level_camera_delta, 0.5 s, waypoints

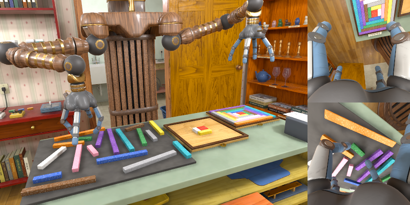R -317 363 873, 0 100 0, 100 0 9, 72, tips 0 -46 179, 146 0 157, 0 46 179, -146 0 158. L 532 120 1233, 0 100 0, -59 0 -81, 195, tips 0 110 179, 110 0 179, 0 -110 179, -110 0 179. Camera 418, -1 27 96, 100 4 0

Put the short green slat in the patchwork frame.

R496502500500500500499t500500500i500500501m500500500r500500500 L501501500500500500500
